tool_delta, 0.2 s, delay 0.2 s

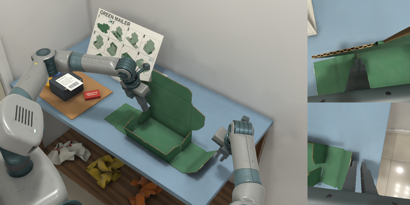R 262 1163 962, -10 93 36, 77 30 -57, 12. L -36 1154 1226, 28 95 13, 72 -12 -68, 0. Base. Camera 1237, 0 67 74, 100 0 0

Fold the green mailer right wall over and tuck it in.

R500530531500504499500 L495498519500499500500 B500500500
